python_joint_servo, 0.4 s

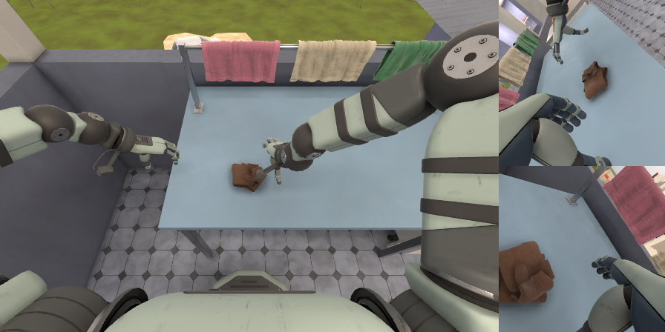R joints 127 8 33 119 27 24 -6, 482 -70 922, -1 1 -100, 97 24 -1, 81, tips 13 -31 89, 18 110 90, 3 111 91, -10 111 88. L joints 131 61 34 108 30 -27 -106, 459 254 962, 0 0 -100, -35 94 0, 56, tips 12 -5 104, 18 -74 105, 3 -73 105, -11 -74 102. Torso joints 757. Base. Head 0 57. Camera 124 1 1477, 54 0 -84, 0 -100 0
right.servo_j([2.216, 0.148, 0.583, 2.070, 0.479, 0.410, -0.109])
right.gripper.move(0.081)
right.move_thumb(0.013, -0.031, 0.089)
right.move_index(0.018, 0.110, 0.090)
right.move_middle(0.003, 0.111, 0.091)
right.move_ring(-0.010, 0.111, 0.088)
left.servo_j([2.286, 1.057, 0.598, 1.880, 0.529, -0.471, -1.856])
left.gripper.move(0.056)
left.move_thumb(0.012, -0.005, 0.104)
left.move_index(0.018, -0.074, 0.105)
left.move_middle(0.003, -0.073, 0.105)
left.move_ring(-0.011, -0.074, 0.102)
torso.move(0.757)
base.move(0.000, 0.000, 0.000)
head.move(0.000, 1.000)

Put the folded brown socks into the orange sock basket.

right.servo_j([2.096, -0.116, 0.689, 1.854, 0.723, 0.338, 0.282])
right.move_thumb(0.012, -0.032, 0.089)
left.servo_j([2.286, 1.056, 0.599, 1.880, 0.529, -0.470, -1.855])
left.move_middle(0.003, -0.074, 0.105)
